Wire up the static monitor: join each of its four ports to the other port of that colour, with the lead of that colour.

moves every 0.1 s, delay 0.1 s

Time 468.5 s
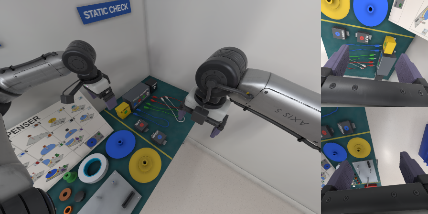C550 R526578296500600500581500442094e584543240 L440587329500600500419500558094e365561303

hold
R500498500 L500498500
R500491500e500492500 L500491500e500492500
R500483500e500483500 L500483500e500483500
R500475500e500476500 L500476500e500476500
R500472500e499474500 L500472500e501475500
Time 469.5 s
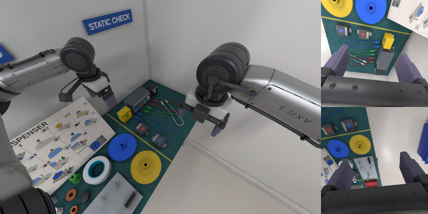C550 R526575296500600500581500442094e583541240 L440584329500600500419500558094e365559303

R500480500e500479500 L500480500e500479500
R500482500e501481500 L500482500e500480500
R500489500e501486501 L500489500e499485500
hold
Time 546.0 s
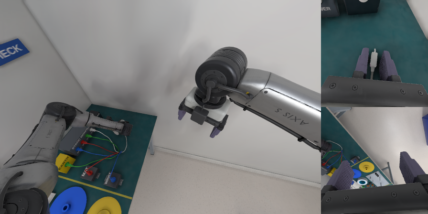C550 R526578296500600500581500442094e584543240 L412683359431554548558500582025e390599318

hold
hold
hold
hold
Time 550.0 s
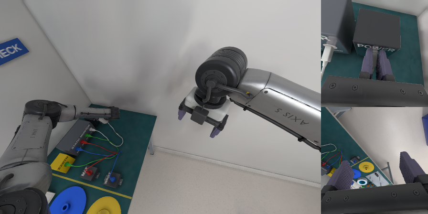C550 R526578296500600500581500442094e583543240 L385674367419556519523500597011e380592315

L502500499501499502500
hold
hold
L502500499500500500513
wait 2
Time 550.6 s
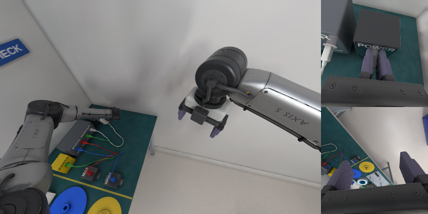C550 R526578296500600500581500442094e584543240 L386674367418554520523499597011e382593315

hold
hold
hold
L500499500
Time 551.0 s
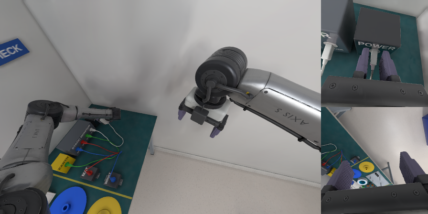C550 R526578296500600500581500442094e584543240 L386674367418554520523499597024e382593315

L501495500
L504491499500500500516
L508482499
L511473498500500500527
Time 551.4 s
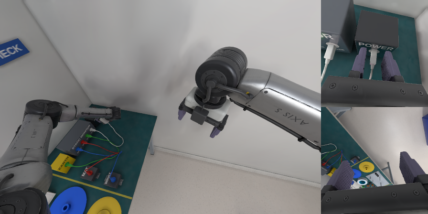C550 R526578296500600500581500442094e584543240 L387671367418554520523499597038e381592315

L514464497
L516459496e492483498
L521459495e497484501
L524461495
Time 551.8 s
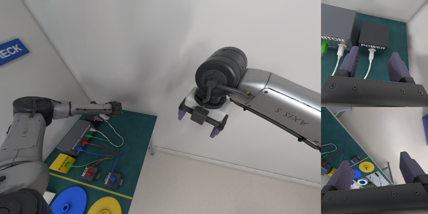C550 R526578296500600500581500442094e584543240 L393656365418554520523499597060e378587314

L521471495
L515481496
L507491498
hold
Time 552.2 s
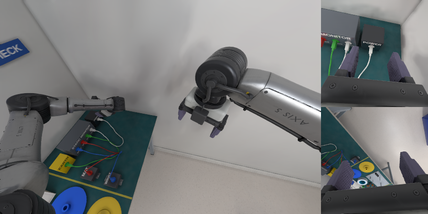C550 R526578296500600500581500442094e584543240 L401645363418554520523499597060e378583315

hold
hold
hold
hold
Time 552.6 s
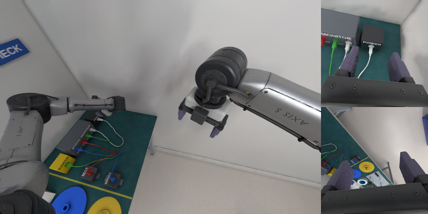C550 R526578296500600500581500442094e584543240 L401645363418554519523499597060e378583315

hold
hold
hold
hold
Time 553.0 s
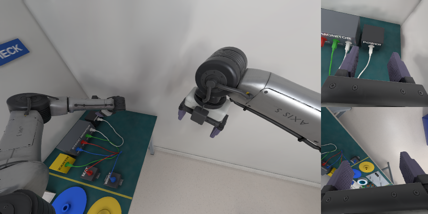C550 R526578296500600500581500442094e584543240 L401645363418554519523499597060e378583315

done
